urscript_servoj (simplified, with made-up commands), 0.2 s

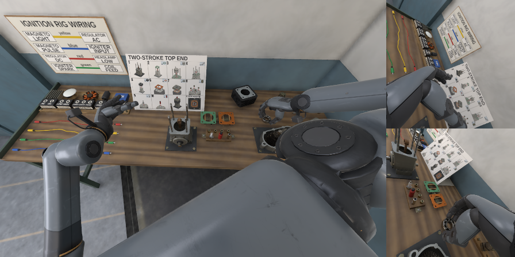R joints 57 137 -108 133 108 -6 -19, 301 -514 163, -1 0 -100, 100 8 -1, 32, tips 16 22 123, 26 70 125, 6 71 125, -14 43 56. L joints 2 16 -12 119 -147 47 -88, 549 -2 295, 37 -92 -10, -83 -38 40, 96, tips 17 13 122, 29 -106 123, 6 -107 125, -18 -107 121. Torso joints 716. Base. Camera 113 -34 678, 48 -27 -83, -48 -88 0
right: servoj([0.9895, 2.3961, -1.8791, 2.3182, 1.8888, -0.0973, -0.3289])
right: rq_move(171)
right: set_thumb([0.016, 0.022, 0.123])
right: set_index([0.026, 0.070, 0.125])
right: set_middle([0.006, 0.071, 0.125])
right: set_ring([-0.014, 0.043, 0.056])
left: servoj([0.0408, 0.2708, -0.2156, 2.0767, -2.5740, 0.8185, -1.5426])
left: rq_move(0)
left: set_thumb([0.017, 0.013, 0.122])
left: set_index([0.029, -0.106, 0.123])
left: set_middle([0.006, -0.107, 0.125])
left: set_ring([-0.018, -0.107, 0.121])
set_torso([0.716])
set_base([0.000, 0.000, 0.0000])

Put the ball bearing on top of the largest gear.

right: servoj([0.9984, 2.3985, -1.8852, 2.3170, 1.8933, -0.1011, -0.3358])
right: rq_move(211)
right: set_thumb([0.018, 0.047, 0.116])
right: set_index([0.025, 0.057, 0.121])
right: set_middle([0.006, 0.058, 0.120])
right: set_ring([-0.013, 0.043, 0.056])
left: servoj([0.0397, 0.2698, -0.2163, 2.0790, -2.5766, 0.8194, -1.5417])
set_base([0.036, -0.002, -0.1172])
